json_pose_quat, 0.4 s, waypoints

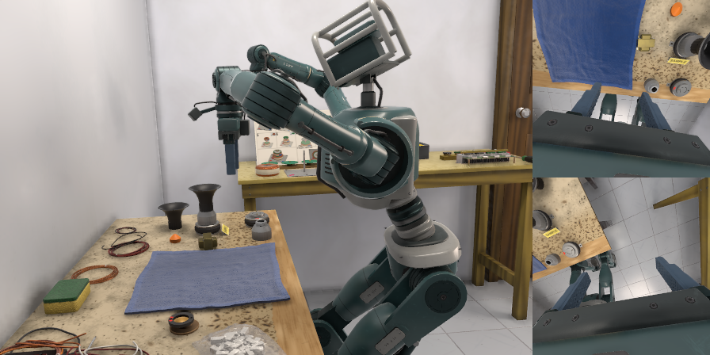R 352 -347 319, 0 0 -100, 0 -100 0, 110. L 373 147 232, 0 -1 -100, 5 -100 1, 65. Base. Camera 185 1216 422, 10 -98 -20, -99 -9 -4
{"right": {"position": [0.352, -0.347, 0.319], "rotation": [0.001, -1.000, 0.000, 0.000], "gripper": 0.110}, "left": {"position": [0.373, 0.147, 0.232], "rotation": [0.004, 1.000, 0.026, 0.002], "gripper": 0.065}, "base": [0.000, 0.000, 0.000]}

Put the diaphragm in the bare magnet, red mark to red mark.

{"right": {"rotation": [0.000, -1.000, 0.000, 0.000]}, "left": {"position": [0.393, 0.289, 0.175], "rotation": [-0.001, 0.998, 0.056, 0.003]}}
